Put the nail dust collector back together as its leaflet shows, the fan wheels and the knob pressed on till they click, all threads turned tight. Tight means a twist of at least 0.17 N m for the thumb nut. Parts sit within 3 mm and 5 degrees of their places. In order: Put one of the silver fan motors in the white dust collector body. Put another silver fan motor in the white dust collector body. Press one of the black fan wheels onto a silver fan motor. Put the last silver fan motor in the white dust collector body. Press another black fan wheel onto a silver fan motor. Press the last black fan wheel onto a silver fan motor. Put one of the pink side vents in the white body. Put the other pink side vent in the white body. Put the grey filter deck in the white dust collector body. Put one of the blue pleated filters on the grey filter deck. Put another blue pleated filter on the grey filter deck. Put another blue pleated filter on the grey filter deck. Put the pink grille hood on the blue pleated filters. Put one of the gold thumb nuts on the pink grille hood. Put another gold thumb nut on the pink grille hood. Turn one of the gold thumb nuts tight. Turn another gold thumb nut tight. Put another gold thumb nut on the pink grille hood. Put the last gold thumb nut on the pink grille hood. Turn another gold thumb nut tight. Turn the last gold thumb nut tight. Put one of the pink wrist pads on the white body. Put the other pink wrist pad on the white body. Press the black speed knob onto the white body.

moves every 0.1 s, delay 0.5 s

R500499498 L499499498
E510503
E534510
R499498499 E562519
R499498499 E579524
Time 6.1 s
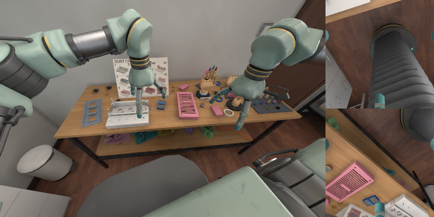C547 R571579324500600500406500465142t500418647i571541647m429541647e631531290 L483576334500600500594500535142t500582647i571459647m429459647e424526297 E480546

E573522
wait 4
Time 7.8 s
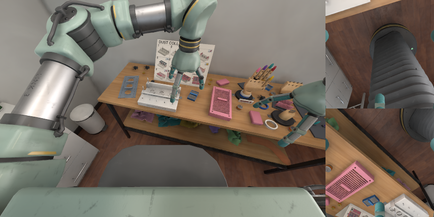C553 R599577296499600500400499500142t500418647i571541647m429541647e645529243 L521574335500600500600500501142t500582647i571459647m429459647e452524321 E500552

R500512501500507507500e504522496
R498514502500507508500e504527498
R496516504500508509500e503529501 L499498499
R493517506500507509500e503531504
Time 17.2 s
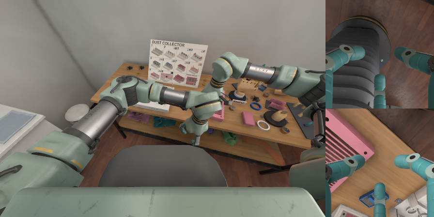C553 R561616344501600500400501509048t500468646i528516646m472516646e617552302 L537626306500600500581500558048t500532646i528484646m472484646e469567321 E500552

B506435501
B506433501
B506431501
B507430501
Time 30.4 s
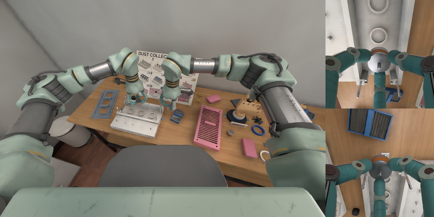C553 R511615344500600500430500428027t500479646i519511646m481511646e578549323 L466615352500600500473500596028t500521645i520489646m481489646e407563314 E500552

R478498498 L497542498
R486498498 L497535498500499500500
L498526498
L500515498
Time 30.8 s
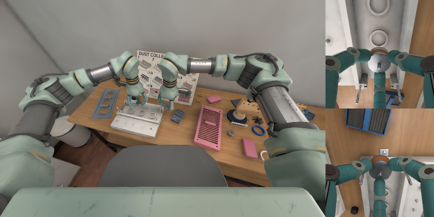C553 R507615344500600500430500428027t500479646i519511646m481511646e574549324 L466622352500600500473500596028t500521645i520489646m481489646e407566313 E500552

hold
L501502498
R500499499
hold
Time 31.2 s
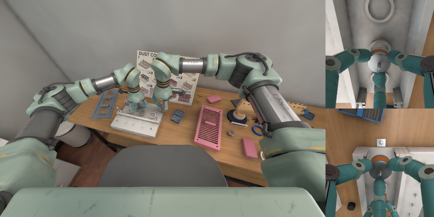C553 R502615343500600500430500428027t500479646i519511646m481511646e569549324 L465633352500600500473500596028t500521645i520489646m481489646e408574311 E500552

hold
L504499499t500486493i481510490m518510490
L506500499t500475486i468517478m531517478
L507502499t500467478i459522465m540522465
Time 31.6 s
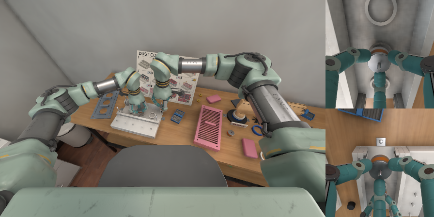C553 R501615343500600500430500428027t500479646i519511646m481511646e569549325 L465636352500600500473500596028t500521645i520489646m481489646e408575311 E500552

L505503499i459523464m540522465
L502504499
L501505499m540523465
L500506499
L501507499
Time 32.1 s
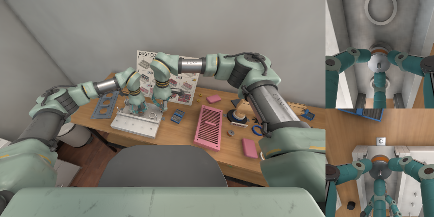C553 R501615344500600500430500428027t500479646i519511646m481511646e569550325 L466636352500600500473500596027t500520645i519489645m481489645e409575311 E500552

L501508499
L501509499
L500511499
L500513498
